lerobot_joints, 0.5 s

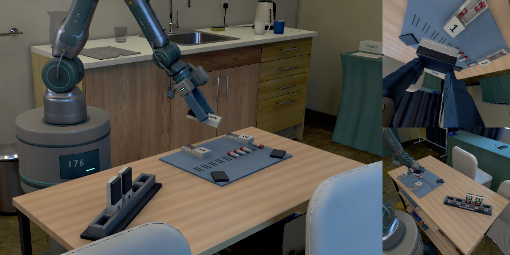R joints -53 15 135 35 -10 -21, 362 404 173, 45 44 -78, -64 77 6, 46. Torso joints 124. Base. Camera 1773 -577 697, -80 51 -32, 53 84 2
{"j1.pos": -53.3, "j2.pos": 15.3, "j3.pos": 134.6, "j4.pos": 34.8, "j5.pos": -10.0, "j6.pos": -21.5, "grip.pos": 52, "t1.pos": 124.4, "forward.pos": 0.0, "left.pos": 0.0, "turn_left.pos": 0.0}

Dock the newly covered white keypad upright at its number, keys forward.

{"j1.pos": -34.2, "j2.pos": 6.8, "j3.pos": 131.4, "j4.pos": 24.3, "j5.pos": 12.2, "j6.pos": -27.5, "grip.pos": 48, "t1.pos": 124.4, "forward.pos": 0.2, "left.pos": -0.2, "turn_left.pos": 0.0}
